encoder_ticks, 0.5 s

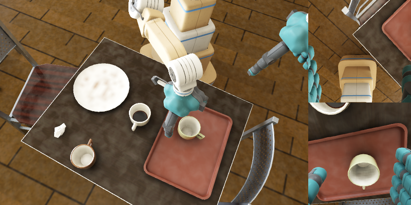R joints 39 28 67 -150 99 59, 639 -374 893, 12 7 -99, -54 84 -1, 128, tips 0 -78 181, 43 76 184, 14 76 184, -14 76 184, -43 76 184. L joints 70 -10 53 7 -117 119, 626 -36 1056, 0 0 -100, 0 -100 0, 156, tips 0 97 180, 43 -93 183, 14 -93 183, -14 -93 183, -43 -93 183. Torso joints 571. Camera 880 -610 1656, -38 19 -90, 36 93 5
2491,2368,2810,346,3171,2716,128,0,-78,181,43,76,184,14,76,184,-14,76,184,-43,76,184,2848,1939,2654,2132,713,3400,156,0,97,180,43,-93,183,14,-93,183,-14,-93,183,-43,-93,183,571

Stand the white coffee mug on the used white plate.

2415,2465,2885,396,3228,3008,134,0,-82,180,43,78,184,14,78,184,-14,78,184,-43,78,184,2847,1939,2654,2132,714,3400,156,0,97,180,43,-93,183,14,-93,183,-14,-93,183,-43,-93,183,571
